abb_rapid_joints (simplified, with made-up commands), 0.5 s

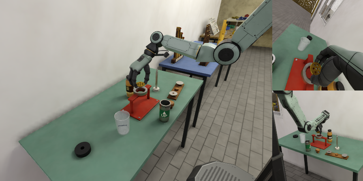R joints -11 23 77 34 -81 -62, 624 230 987, 1 2 -100, 29 96 2, 48, tips 20 21 148, 31 88 150, 8 88 150, -14 52 67. Torso joints 837. Camera 94 780 1401, 61 -60 -52, -71 -70 -3
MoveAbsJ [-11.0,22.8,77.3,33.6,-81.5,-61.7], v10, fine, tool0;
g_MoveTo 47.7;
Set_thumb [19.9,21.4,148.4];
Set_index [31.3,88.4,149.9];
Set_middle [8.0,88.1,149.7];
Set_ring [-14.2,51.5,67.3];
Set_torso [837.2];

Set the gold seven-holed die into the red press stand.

MoveAbsJ [-10.9,22.7,75.6,33.9,-80.0,-62.7], v30, fine, tool0;
g_MoveTo 33.3;
Set_thumb [20.8,34.2,146.4];
Set_index [30.5,81.8,148.9];
Set_middle [7.9,81.3,147.9];
Set_ring [-14.2,51.5,67.2];
